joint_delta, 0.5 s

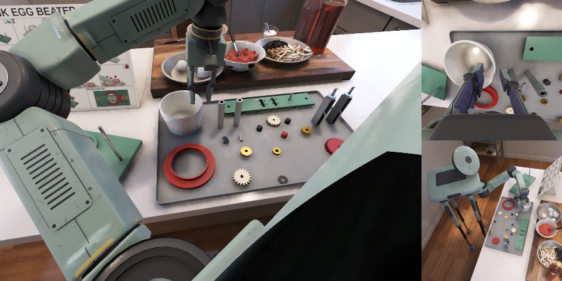R joints -10 111 71 101 68 110 114, 556 -300 110, 7 10 -99, -51 -85 -12, 34. Torso joints 612. Base. Head -40 50. Camera 214 -49 421, 49 -41 -77, -64 -76 0

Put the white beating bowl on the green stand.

R493474525533525474489500 B500500500
